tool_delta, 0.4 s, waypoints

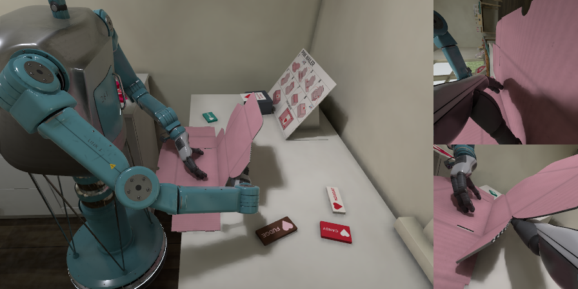R 79 698 617, -12 96 27, 28 -23 93, 29, tips 54 104 75, 27 143 97, 5 154 102. L -41 686 754, 72 69 2, -7 4 100, 96, tips 12 22 117, 20 -114 119, 4 -114 120. Base. Camera 1446, 1 61 79, 100 -2 0

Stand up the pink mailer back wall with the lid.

R537495497504484484499t501500500i500500500m500499500 L508503508500502501500t512491503i505502501m500500500 B500500500
